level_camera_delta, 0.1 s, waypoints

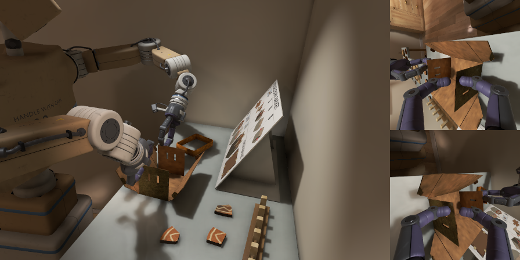R -118 399 622, 6 68 73, 37 -70 62, 15, tips 0 -16 131, 0 15 130. L -82 398 729, -27 70 -66, 13 71 69, 14, tips 0 16 131, 0 -15 131. Base. Camera 495, 2 41 91, 100 -6 0

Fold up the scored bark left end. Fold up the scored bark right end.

R499501500500500500501t500501500i500500500 L500500501500500500501t500500500i500500499 B500500501
